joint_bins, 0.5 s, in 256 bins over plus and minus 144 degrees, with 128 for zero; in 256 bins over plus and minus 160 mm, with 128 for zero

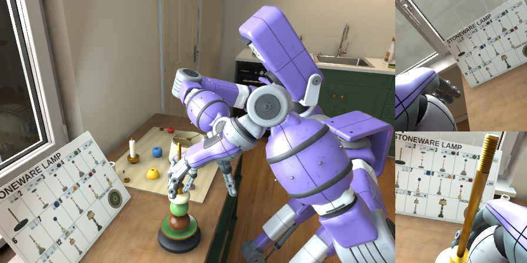R joints 136 18 -100 122 64 -102 159, 478 3 201, 30 26 -92, 66 -76 0, 18, tips 14 29 124, 24 62 125, 6 64 125, -10 43 56. L joints 112 55 -36 109 83 -102 22, 493 230 362, 0 0 -100, -91 42 0, 96, tips 15 12 123, 21 -106 124, 4 -106 125, -13 -107 122. Torso joints 372. Base. Camera 675 669 722, -31 -84 -44, -94 34 3

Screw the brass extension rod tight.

128 129 128 129 127 129 127 14 125 116 131 129 133 130 128 132 130 128 128 128 128 128 128 128 128 128 128 255 128 128 128 128 128 128 128 128 128 128 128 128 128 128 128 128
